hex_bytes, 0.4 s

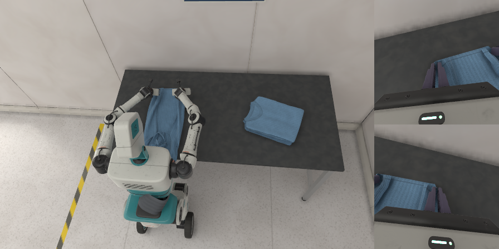R -192 1732 1334, 0 75 66, 100 0 -1, 8. L -397 1732 1350, 14 75 64, 98 0 -22, 9. Base. Camera 2553, -8 86 51, 100 9 0

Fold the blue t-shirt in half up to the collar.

8057E58017F97E47FAEFA7FE81B7FE800800800EEC800800800
